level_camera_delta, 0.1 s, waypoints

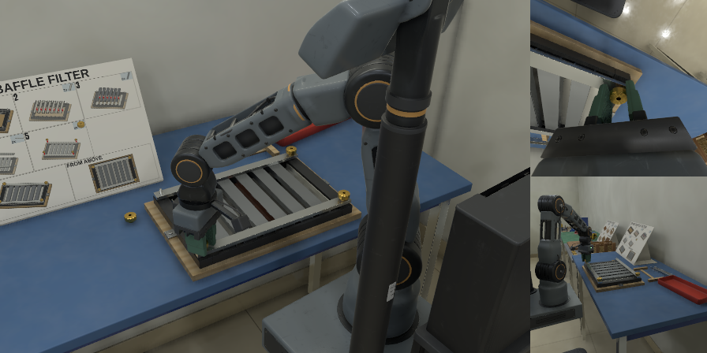R -116 716 836, 1 100 0, -42 0 -91, 24. Base. Camera 766, 1 56 83, 100 -1 0

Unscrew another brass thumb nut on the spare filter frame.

R500501501500500500507 B500500500
